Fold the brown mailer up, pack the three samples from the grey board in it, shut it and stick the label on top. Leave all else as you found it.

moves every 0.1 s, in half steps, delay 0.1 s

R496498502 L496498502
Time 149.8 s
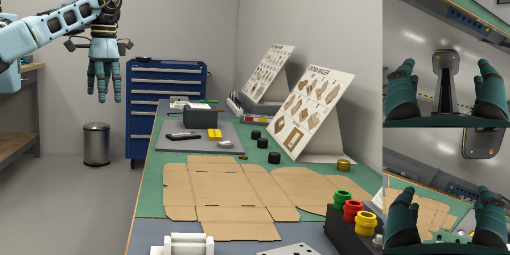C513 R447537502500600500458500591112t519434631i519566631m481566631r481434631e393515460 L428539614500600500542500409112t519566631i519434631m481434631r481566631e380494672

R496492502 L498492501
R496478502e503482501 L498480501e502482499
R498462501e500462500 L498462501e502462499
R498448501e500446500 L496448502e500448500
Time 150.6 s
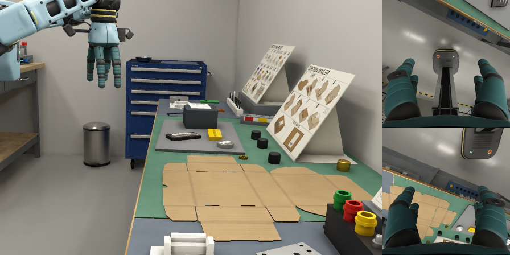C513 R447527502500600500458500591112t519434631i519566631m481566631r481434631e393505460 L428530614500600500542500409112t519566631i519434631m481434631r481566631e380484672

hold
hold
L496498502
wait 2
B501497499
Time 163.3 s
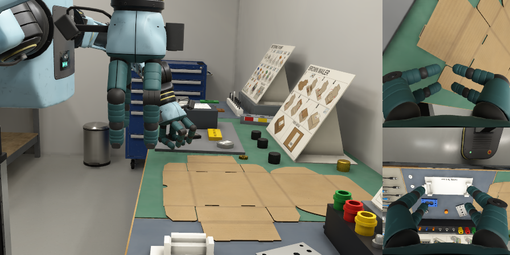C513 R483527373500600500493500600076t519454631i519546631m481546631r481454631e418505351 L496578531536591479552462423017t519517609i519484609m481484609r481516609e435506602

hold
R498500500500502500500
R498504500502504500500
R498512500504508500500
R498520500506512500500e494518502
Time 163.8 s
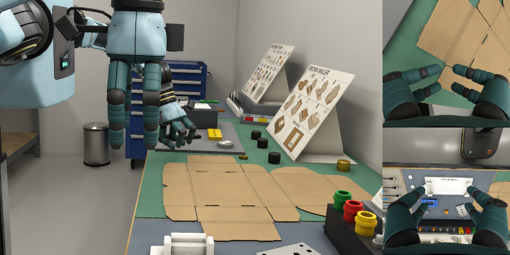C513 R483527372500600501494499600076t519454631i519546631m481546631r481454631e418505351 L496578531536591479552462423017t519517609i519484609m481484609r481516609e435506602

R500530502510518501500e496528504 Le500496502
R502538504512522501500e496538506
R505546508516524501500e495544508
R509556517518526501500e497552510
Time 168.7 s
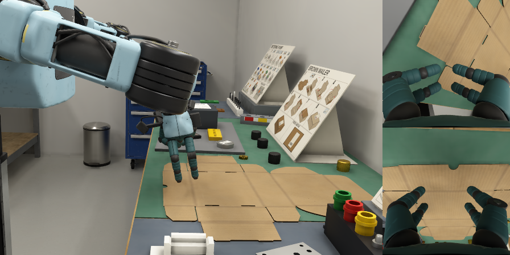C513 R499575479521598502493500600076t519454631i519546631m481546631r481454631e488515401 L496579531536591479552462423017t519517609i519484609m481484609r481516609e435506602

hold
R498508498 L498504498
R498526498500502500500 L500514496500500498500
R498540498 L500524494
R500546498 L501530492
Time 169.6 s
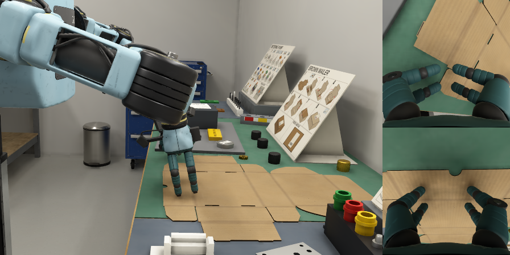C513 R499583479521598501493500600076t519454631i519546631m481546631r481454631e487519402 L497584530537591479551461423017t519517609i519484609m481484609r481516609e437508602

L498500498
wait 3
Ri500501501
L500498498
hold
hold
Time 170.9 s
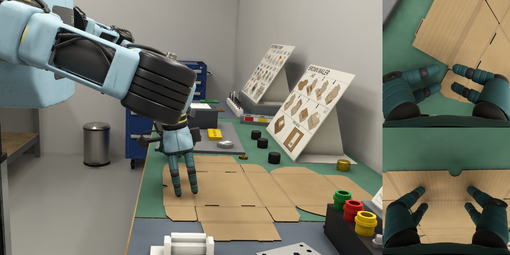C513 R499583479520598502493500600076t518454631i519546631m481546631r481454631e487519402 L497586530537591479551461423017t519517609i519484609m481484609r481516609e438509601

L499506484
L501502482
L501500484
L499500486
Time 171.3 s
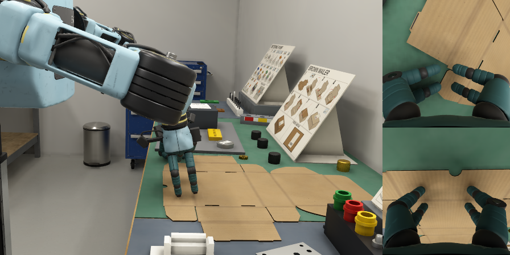C513 R499583479520598502493500600076t519453631i519546632m481546631r481454631e487519402 L497588528537591479551461423017t519517609i519484609m481483609r481516609e440510600

Ri500503500 L499500488
L499496490
Rt500502500 L499494490m500503500
L499490490
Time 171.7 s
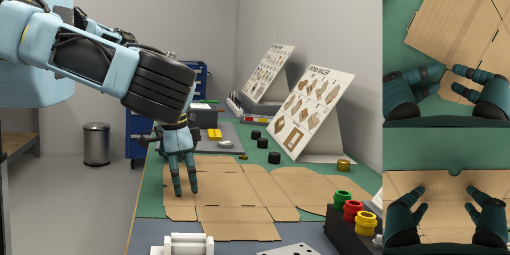C513 R499583479520598502493500600076t519453631i519545631m481546631r481454631e487519402 L497587527537591479551462423017t519517609i519484609m481481609r481516609e441511600

Ri500504499 L497486492m500505499
L497478490
L499472488m500507497e502486504
Ri500504500 L499466484m500508497e506484502
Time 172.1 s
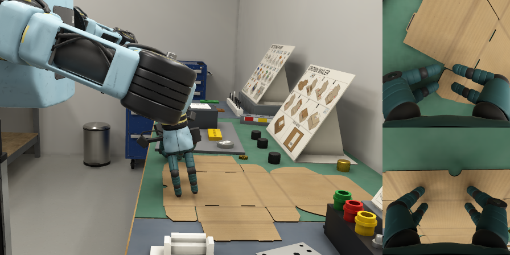C513 R499583479520598501493500600076t519453631i519545631m481546631r481454631e487519402 L497585527537591479551462423017t519517609i519484609m481479611r481516609e440510600

Rt500503500 L500462480m500509496
Ri500505500 L500460474
Rt500503501i500505501 L500460468m500510495
Rt500504501i500506501 L501462462m500510495
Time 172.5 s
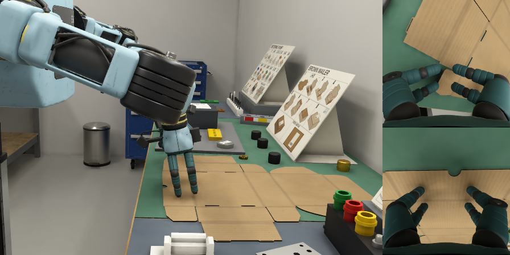C513 R499583479520598501493500600076t518453631i519545631m481546631r481454631e487519402 L497580525537591479551462423017t519517609i519484609m481480611r481516609e441508600

L503466458m500510496
Ri500507500 L503474458m500507499
Rt501504501 L505480466
L501490486m500499503
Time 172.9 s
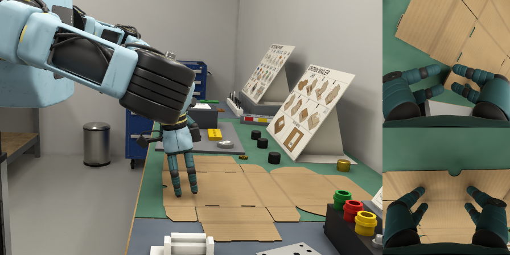C513 R499583478520598502493500600076t518454631i519546631m481546631r481454631e487519402 L497574519537591479551462423017t519517609i519484609m481491604r481516609e446507598

Ri500506500 L499502510m500496504
L498514532m500494503
R500506502 L497526546m500494502
R508488501t500503500 L496534552
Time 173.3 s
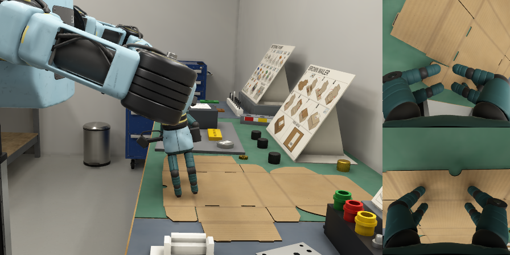C513 R499583478520598501493500600077t519454632i519547631m481546631r481454631e487519402 L498574520537591479551461423017t519517609i519484609m481487608r481516609e443507599

R524470502t501500500i500507500m500503500r500497500 L494538550498498498500t500505500i500494500m500492501r500506500
R556464500t500499500i500504500 L493534538494490496500t500507500i500493500m500492501r500507500
R586468498t500494500m500505500r500495500e510472507 L490530523491482491500t500505499m500494500r500505500
R610482498t499494499i500499499e509478513 L487526511489474489500t500507502i500493503m500493503r500507503
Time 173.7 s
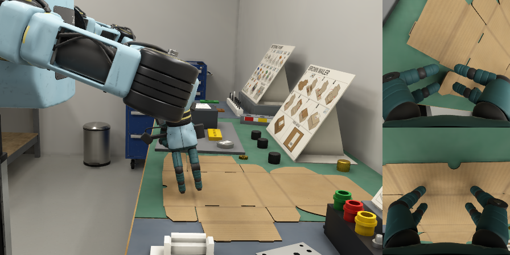C513 R502580479520598501493500600082t519454632i519553631m481548631r481452631e488517402 L497580527538590479552460424025t519521610i519480609m481480609r481520609e438508601

R625490497500500498500t500493499i500501499m500505500r500495500e510480523 L488524505489472489500
R633494498i500501500m500504500r500496500 L492518501491478491500
R635494498t500495500i500504500m500505500r500495500 Lt500501501i500498501m500498501
R635494496m500504500r500496500
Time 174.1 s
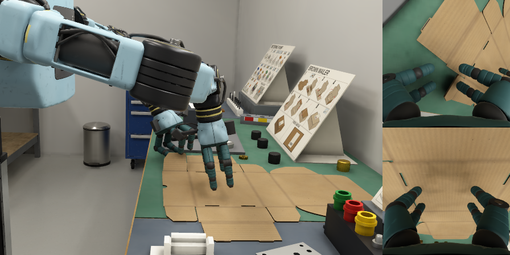C513 R521578479520598501493500600090t519447631i519553631m481553631r481448631e489514405 L496583529546587479559453435037t519527611i519474612m481474612r481526612e434509602

R635496496500500496500t500495500i500505500m500505500r500495500 L496500498
R631498498m500504500r500496500
R623504497
R596518497
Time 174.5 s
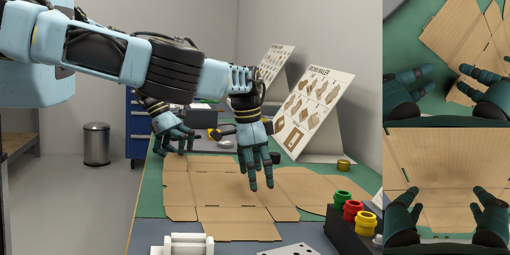C513 R543578479521598501493500600101t519441631i519558631m481558631r481442631e491513414 L496584529547586479560452437038t519528612i519473612m481473612r481527612e434510602

R568530497
R538538499
R518534499500500496500
R506524498
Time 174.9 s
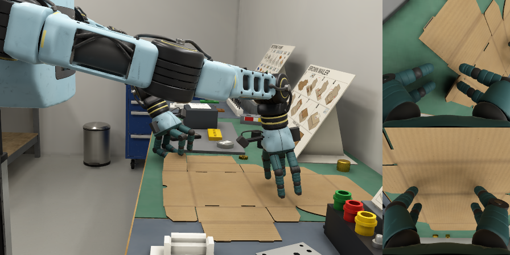C513 R557582479521598501493500600103t519441631i519559631m481559631r481441631e490515426 L496584529547586479560452437038t519528612i519473612m481473612r481527612e434510602

hold
hold
hold
hold
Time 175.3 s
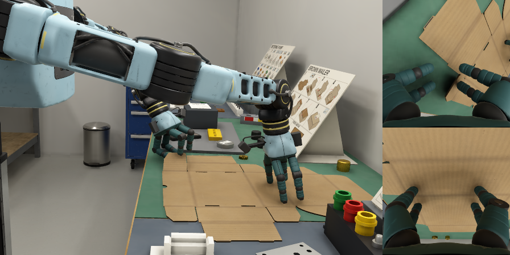C513 R557584479522598501493500600103t519441631i519559631m481559631r481441631e490516426 L495584529547586479560451437038t519528612i519473612m481473612r481527612e434510602

hold
Ri500499501
Rt499501501 L500500498
L500502498
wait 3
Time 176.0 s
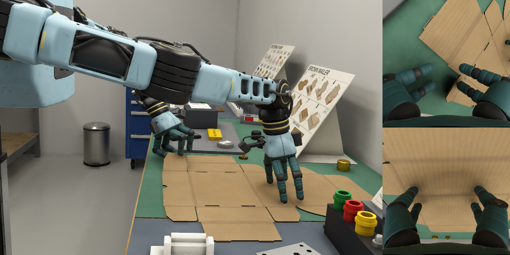C513 R557583479522598501493500600103t518441631i519560631m481559631r481441631e490516427 L496584529547586479560451437038t519528612i519473612m481473612r481527612e434510602

hold
R498508498 L501500488500494500500
R498510498t500501500 L500502478496486500500
L500502470492474499500
Ri500498500 L500500472486464499500
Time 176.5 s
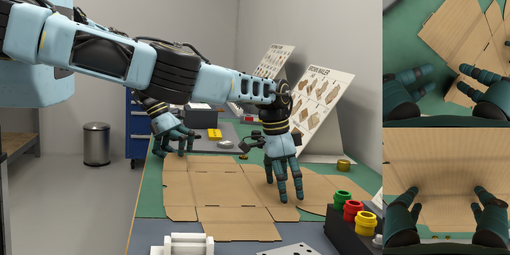C513 R557583479522598501493500600103t518441631i519560631m481559631r481441631e490516427 L496585527548585480564450441038t519528612i519473612m481473612r481527612e436511601

L500500476484458499500
L500498476484454499500e529520484
Ri500498501 L500500474486452499500
L500500468488452499500
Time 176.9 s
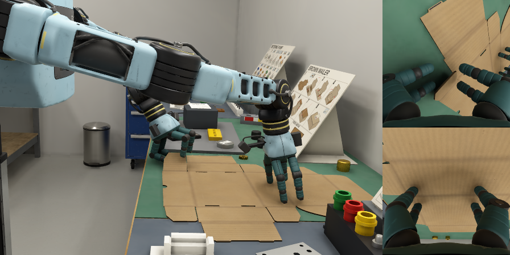C513 R557584479522598501493500600103t518440631i519559631m481559631r481441631e490516427 L496584524552584484574446460038t519528612i519473612m481473612r481527612e439514600

L499500462490450501500
L499500456490450501500
L498500450492450501500
L500494444490452501500i500502498r500498498
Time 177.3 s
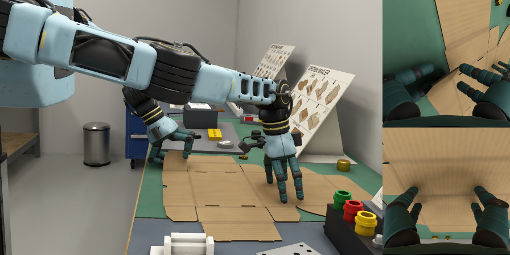C513 R557584479522598502493500600103t518440631i519559631m481559631r481441631e490516426 L496585518555583495583445487039t519528612i519473612m481472612r481527612e449522592

Rt501502501 L505462454488458501500t500493497i500509496m500510496r500491496
L514426471484464501500t500487493i500518490m500520489r500482490
Ri500497501 L521400488478470498500t500482489i500523484m500526482r500477484e518474499
L528394498472472498500t500487492i500517488m500520486r500483488
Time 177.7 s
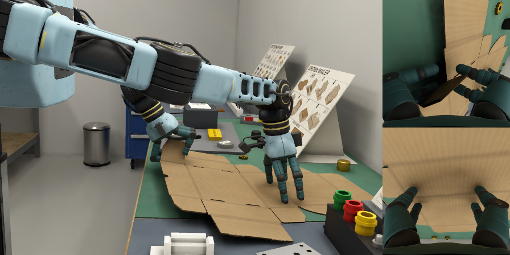C513 R557583479522598502492500600105t518439631i519560631m481559631r481441631e490516426 L497578512555584501583445507019t519519608i519485606m481482608r481515606e454525587

Rt502505501 L534398503470468498500t500487492i500513492m500515491r500486491
L540404507470462500500t500492496i500504500m500510496r500490496
Rt502506502i500496502 L548412508474456502500t500495497i500498503m500508497r500493497
Ri500495502 L557418510480450504500t500497497i500493507m500506499r500497499
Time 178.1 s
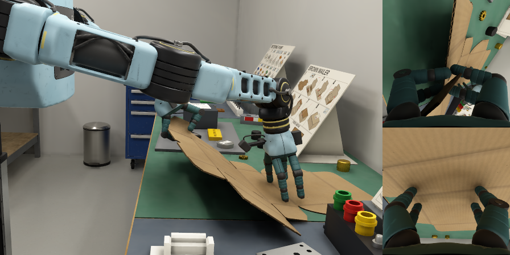C513 R557583479522598500492502600106t518439630i519561631m481559631r481441631e490515427 L503561512555583495580449532000t519514610i519498600m481486607r481508603e455519589

Rt502507502 L561426511485448509500t500498496i500492506m500503499r500502501
L562432509491452509500t500499498i500492505r500505504
Rt502508502i500494501 L546448503495464510500t500502500i500494503m500501498r500505503
Rt502509502 L528470498498480504500t500508503i500489504m500494501r500511505
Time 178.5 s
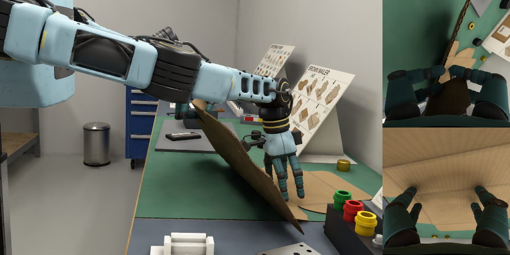C513 R557583479522598500492502600107t518438630i519561631m481559631r481441631e490515427 L513551514551586503571456555008t519513607i519489606m481485608r481512607e462517584

Rt502510502 L496502496500504496500i500490503m500492501r500512504
Ri500493502 L468530494503524490500t500506502i500492502m500492501r500512503
Rt502510503 L449552490507536486500t500506501i500493501m500492500r500512501e459510535
Rt501510503 L441564486511542489500m500494498
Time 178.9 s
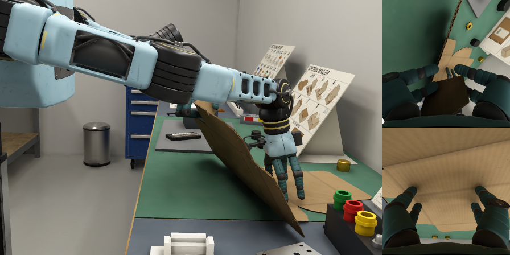C513 R557583479522598500492501600106t519439630i519561631m481559631r481441631e490515427 L512552514553585502572454552024t519520609i519480609m481477610r481524610e461517584

Rt501510503i500493502 L442572476517542491500t500503500m500496498r500501499
Ri500493502 L446578468521542494500r500498499
Ri500492502 L453580456524536496500m500497499
Rt500508502 L460582447528530498500
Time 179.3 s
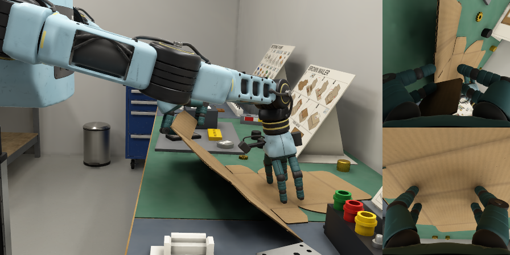C513 R557583479522598501493501600102t520442632i519560631m481559631r481441631e490516427 L502565510557582497579446527032t519524609i519476609m481476608r481525610e457522586

L466580439530524500500
L471576436530520500500m500496501e554536418
Rt500506501 L482554450522512500500e545520433
L490530469514506499500
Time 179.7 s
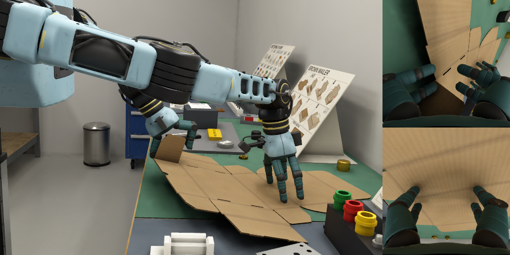C513 R557583479522598501492501600099t519443632i519558631m481559631r481441631e490516427 L497576502557582502581443510032t519524609i519476609m481476608r481525610e462527578

Lm500496501
Rt501504501i500496502 Lm500496501
Ri500496501
Rt501503500i500497501
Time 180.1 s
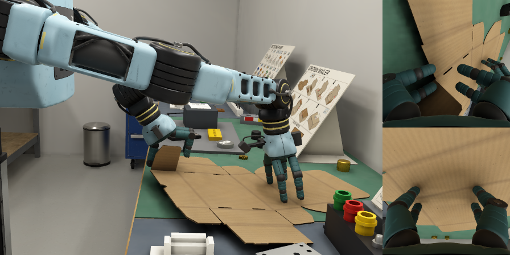C513 R557583479522598502492500600097t518443632i519556632m481559631r481441631e490516426 L496578500558581504581442505032t519524609i519476609m481475609r481525610e466528573

Ri500498501 L497498508498498504500
Rt501502500 L494496526498498506500m500497501
Ri500499501 L491492545495500512500
Rt501501501 L489490561495500516500
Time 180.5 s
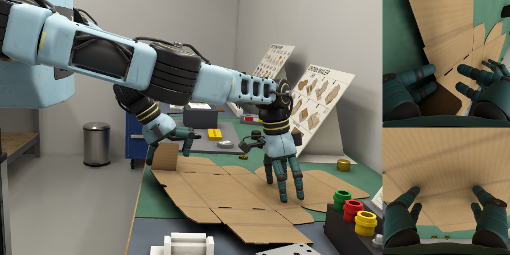C513 R557583479522598502492500600097t518444631i519557632m481559631r481441631e490516426 L495578502556583503583444506032t519524609i519476609m481474610r481524610e463527577

Rt501500501i500499500 L491482570492500521500t500502501i500497501m500497501r500502501
Ri500501500 L493474572492498527500m500499501
Rt501500500i500501500 L499456564489498533500i500498501
Rt501500500i500502500 L505432546489500535500
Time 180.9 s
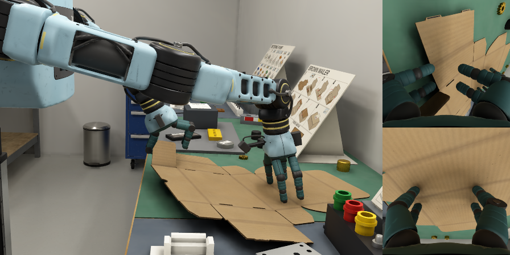C513 R557583479522598502492500600097t518443632i519556632m481559631r481441631e490516426 L494575512546589500588454508035t519526610i519474610m481474611r481526610e457522586

Rt501499500 L512410531487500537500t500502502i500498502m500499501r500502502
R500512500500506498500i500503499 L517394517487500537500
R502512500500510498500t501498500 L510406499492500529500t500501501r500501501e518452499
R502512502500514498500i500504499 L496440474499502516500
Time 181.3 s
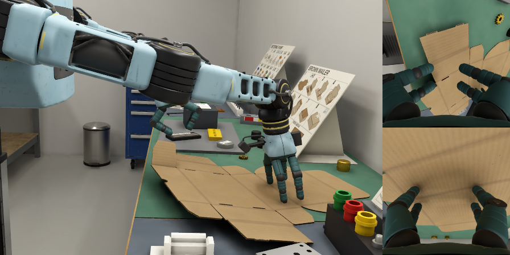C513 R557583479522598501494500600099t519442632i519557631m481559631r481441631e490516427 L495560518526596493596475511039t519528612i519473612m481473612r481528612e454511592

R502510502500516500500i500504499 L482476450506502504500
R500510500500516500500t501500500 L473500438510502495500
R500510502500518500500 L471512436513502493500
R498508502500520498500 L468516439511502491500
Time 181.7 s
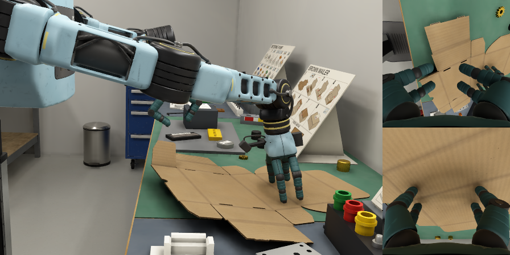C513 R558584479522598499501501600106t518439631i519562630m481559631r481441631e490516430 L492558510526597497596475509039t519528612i519472612m481473612r481528612e462511585

R498508504502520498500i500499501 L470524448509502493500
R500508504500520498500t501503500i500498501 L471532458506502494500
R500508506500518500500 L472542470506502496500
R500508506500518500500t501505501i500496502 L473552482
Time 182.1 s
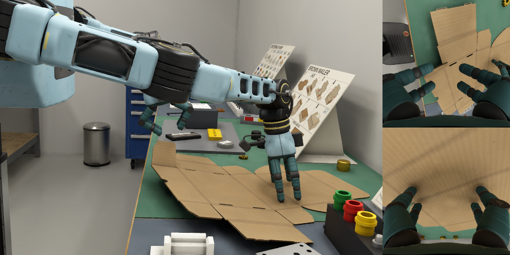C513 R558584480522598498509500600108t518438630i519562630m481559631r481441631e489516431 L488561503529596501595471507039t519528612i519472612m481473612r481528612e467513579

R500508506500516500500 L477560490
R498508504500516498500t501505502i500496502 L476564496
L480554498
R498508502t501506502i500495501 L486536499
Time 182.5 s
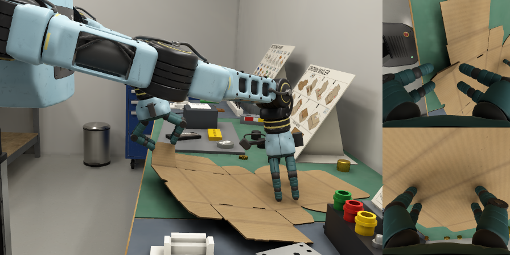C513 R558584481522598497517500598106t519439630i519561631m481559631r481441631e489515434 L484572501529596502595470506039t519528612i519472612m481473612r481528612e467519576

hold
Rt501507502
Ri500495501
hold
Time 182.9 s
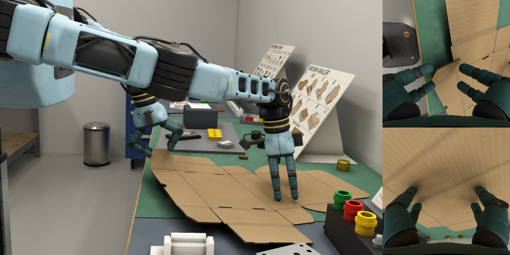C513 R558584481522598496518500598105t519439631i519560631m481559631r481441631e489515434 L483574501529596502595470506039t519528612i519472612m481473612r481528612e467520576

Rt501508502 L498498498t500502502i500498502m500498502r500502502
R496508498500490500500 L487490489500496498500
R492508493500474500500i500494502 L476482476500492496500
R491508491500462500500t500508502e507502456 L473486462501482492500e530508444
R489508487500454498500t499508502e508502450 L480496448503472486500t500502501i500498501m500498501r500502501e544508419
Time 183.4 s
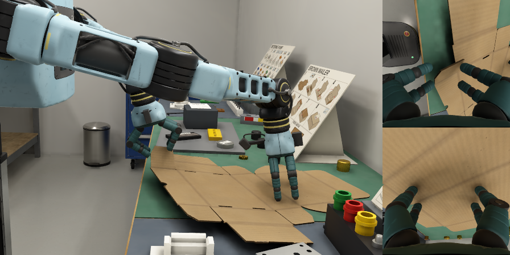C513 R558584481521598497514500599104t520440631i519560631m481559631r481441631e489516433 L482573500530595502595470508043t519529614i519471614m481471613r481529614e468521575

R491508485502452498500e506502450 L488508441503464482500e550502401
R491510485502450498500t499504501e503504454 L493518439506464478500m500498501e548498391
R491510485502450500500t498501500 L498532442506472476500m500499501e540492397
R491510485502452500500t498500500 L502544448506484474500e531488404
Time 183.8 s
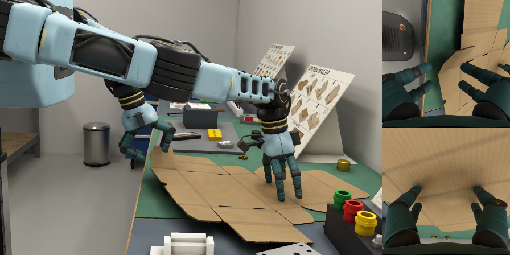C513 R556583479522598502487501599096t520446632i519558632m481559631r481441631e490515425 L479573491538592511588460525045t519531615i519469615m481469614r481531614e477521556

R493510489502464500500t498499500 L509550459506492476500e524482418
R495512492t499499500 L514548471506498478500e519478433
Rt499498500 L527538486505498484500e517466457
Rt499498500i500495501 L544526501503498488500e513460483
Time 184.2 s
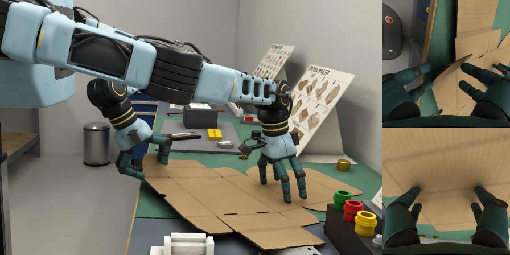C513 R556583478521597506470501596100t518444632i519559631m481559631r481441631e490515422 L480581484549586516581448527045t519531615i519469615m481467616r481531615e480518544

L559514512e510460507
L569502521t500496496i500504496m500501499r500496496
Rt501500500 L566474531496494496500m500501499
Ri500501499 L561448539493490491500i500501500m500501500r500493495
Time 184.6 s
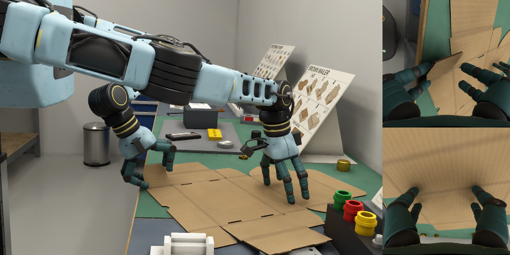C513 R557583478523597507473499596096t517441631i519553633m481559631r481441631e490515422 L485582485550585515581447526044t519528613i519468615m481464618r481529613e482512546

Rt501500500i500504499 L535426541486488493500t500497498i500499501m500499501r500497498
Ri500504499 L515412539481484491500t500491498r500492498
Ri500505499 L511412541477478490500t500498499i500505497m500506498r500498499
Rt501499500i500506499 L515418541475472490500t500494496i500515491m500519490r500490494
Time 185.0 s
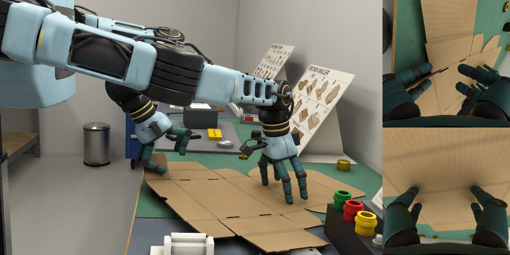C513 R556583478521597507470500595096t518441631i519554632m481559631r481441631e491515421 L492573490553584513577446534038t519524610i519470614m481464618r481524610e481507555

Ri500507499 L525422538474466494500t500495500i500507495m500509492r500495500
Ri500508499 L533428535476462496500i500508498m500507494r500496501e480474549
Ri500509499 L540432529480460500500t500496501i500505500m500505497r500497502e485472537
Ri500510498 L542438525484460503500m500507499
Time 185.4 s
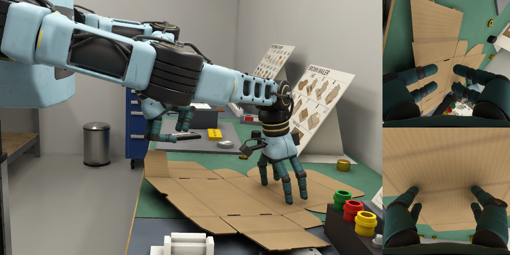C513 R556583478521598507469500595097t519441631i519554632m481559631r481441631e491515421 L496559497554584511566450556020t519517609i519481609m481477610r481517609e477502567

Ri500511498 L545446521488460505500i500504500m500506499
Ri500512497 L543456517491464507500t500499500m500505499
Ri500512497 L531470512496474506500t500498499i500503499m500502498r500497499
L516484505498488502500t500497499i500503498m500503498r500496498
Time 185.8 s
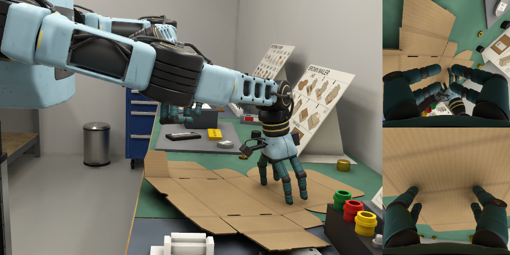C513 R556584478521598507468500595106t519440631i519561631m481559631r481441631e491515421 L503551501548586516554457572013t519515609i519485609m481484609r481514609e476499568

L490508495502508496500t500500499i500501499m500500499r500499499
Ri500502499 L469530488507526490500t500504500i500496500m500497500r500505500
L455550481511538491500t500511501i500489501m500491501r500512501
Rt500501500i500501500 L450560474515544491500i500490501r500511501
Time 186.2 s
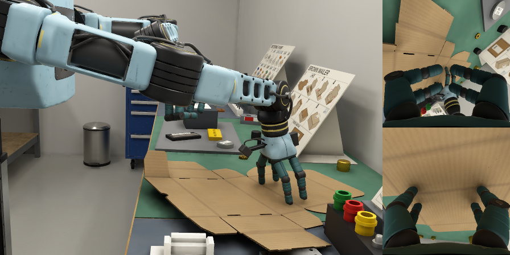C513 R556584478521598506468501595108t519440631i519564630m481559631r481441631e491515421 L503551501550585516554456571012t519514608i519486608m481484608r481513608e476500568

Rt500502500i500499500 L451570464518544495500i500493501m500494501
Ri500498500 L455578457522542500500
Ri500497501 L462582445526538504500t500501500
Rt501502501i500496501 L470582440530532504500
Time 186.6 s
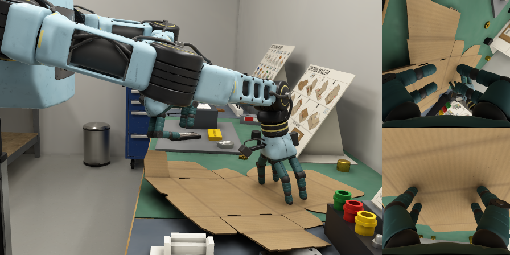C513 R556584478521598506468501595108t518440630i519564629m481559631r481441631e490515421 L495563495556582511569447549031t519524609i519477609m481476609r481524609e479505561

Rt501503502 L479580432532526506500e524530392
Ri500495502 L485576433530520506500
Ri500494502 L490554449522512506500
Rt501504501 L496534468i500494504
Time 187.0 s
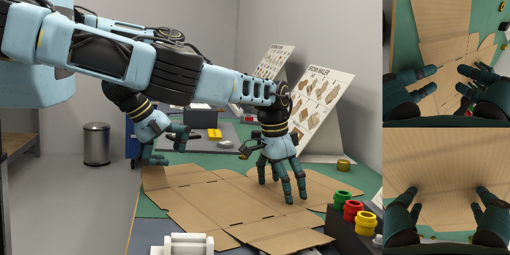C513 R555584478521598506468501595106t519439631i519561630m481559631r481441631e490515421 L491575486555582517576442529024t519524609i519484603m481476609r481524609e482509545

R500510498502500500500t500504501i500496502 Li500486508
Ri500499501 Li500482509
R505504490 L505502490502500500500t500499500i500480510m500501500r500499500 B500500500
Ri500501500 Li500477511
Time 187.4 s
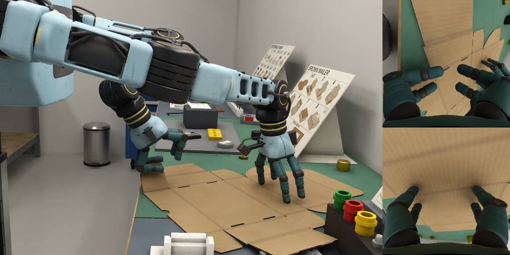C513 R555583479521598507468500595099t519441632i519557632m481559631r481441631e490516421 L490576485553583517580445524020t519524609i519488602m481476609r481524609e482509545

Rt500502500i500501500 Li500476511
Ri500501500 L504504494500494496500i500478509
R498504498502500500500t499499499 Li500497501
R496504500t499497499 Li500504497
